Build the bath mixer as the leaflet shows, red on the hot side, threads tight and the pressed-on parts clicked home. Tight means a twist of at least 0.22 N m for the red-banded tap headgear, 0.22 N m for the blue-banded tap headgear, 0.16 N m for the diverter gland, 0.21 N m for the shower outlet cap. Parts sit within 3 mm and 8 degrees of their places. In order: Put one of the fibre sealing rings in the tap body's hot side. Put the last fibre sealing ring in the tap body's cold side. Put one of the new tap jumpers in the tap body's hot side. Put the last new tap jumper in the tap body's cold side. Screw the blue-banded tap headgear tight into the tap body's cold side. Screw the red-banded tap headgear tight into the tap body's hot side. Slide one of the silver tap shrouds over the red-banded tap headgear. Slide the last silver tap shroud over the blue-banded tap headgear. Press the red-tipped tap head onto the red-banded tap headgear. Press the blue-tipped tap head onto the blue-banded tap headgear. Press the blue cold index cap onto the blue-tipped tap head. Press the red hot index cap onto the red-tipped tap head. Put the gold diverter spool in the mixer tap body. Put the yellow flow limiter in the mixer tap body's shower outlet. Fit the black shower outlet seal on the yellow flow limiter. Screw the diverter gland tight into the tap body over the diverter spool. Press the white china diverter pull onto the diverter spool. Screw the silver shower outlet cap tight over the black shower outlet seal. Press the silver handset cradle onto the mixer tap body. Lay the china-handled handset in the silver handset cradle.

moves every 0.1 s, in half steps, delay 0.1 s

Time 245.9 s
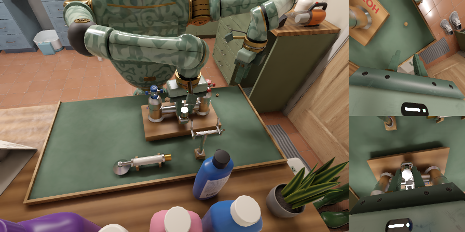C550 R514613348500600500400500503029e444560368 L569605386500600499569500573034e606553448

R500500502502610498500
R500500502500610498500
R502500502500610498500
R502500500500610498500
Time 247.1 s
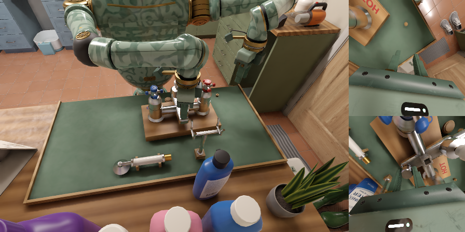C550 R514613348500600500510500600029e444568368 L569605387500600499569500573034e606552448

R502498500500532500500
R500498500500524500500
hold
hold
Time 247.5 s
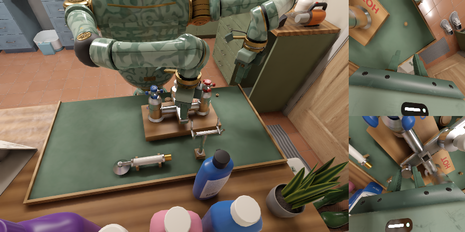C550 R514613348500600500524500597029e445568368 L569605387500600499569500573034e606552448

R500498500500502500500
hold
R500498500500510500500
R498498500500528498500
R498498500500530498500
R498498500500518500500
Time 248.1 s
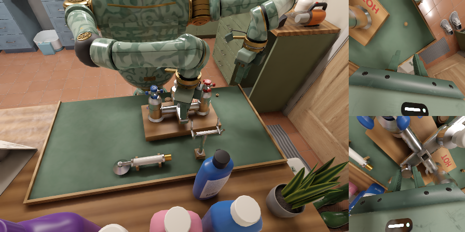C550 R514613348501600500535499594029e444569368 L569605386500600499569500573034e606552448

hold
hold
R500498500500518500500
R500498500500534500500
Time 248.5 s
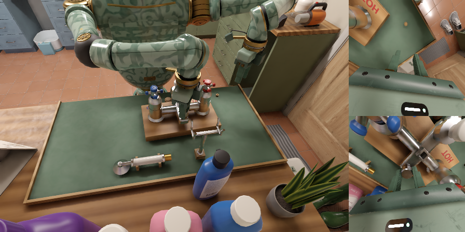C550 R514613348500600500541500591029e445569368 L569605387500600499569500573034e606552448

R500498500500526500500
hold
hold
R498498500500500500510
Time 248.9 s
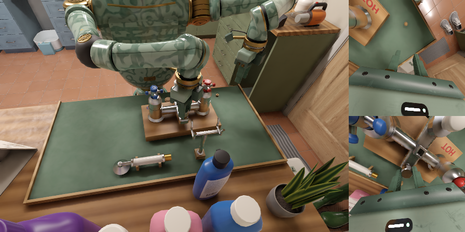C550 R514613348500600500553499585029e445569368 L569605386500600499569500573034e606552448

R498498500500500500507
R500500502500494500500
R500500502498458500500
R500498502498418500500
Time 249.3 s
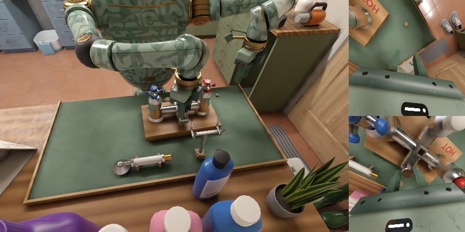C550 R514613348500600500548499588036e445569368 L569605386500600499569500573034e606552448

R500498502500398500500
R500498502500396500500
R500498500498396500500
R500498500498396500500
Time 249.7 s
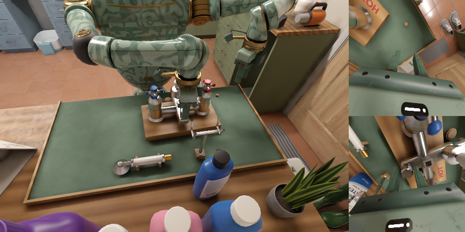C550 R514613348501600500476500597036e444565368 L569605386500600499569500573034e606552448

R498500502500396502500e502492500
R498498502500402502500
R500498502500438500500
hold
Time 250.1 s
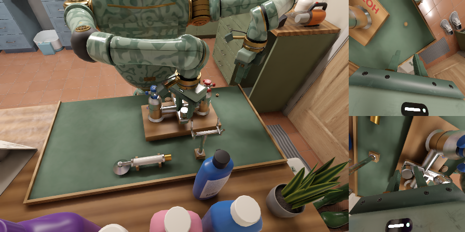C550 R514613348500600500418500557036e444563368 L569605386500600499569500573034e606553448

hold
R500500500500500500464
hold
hold
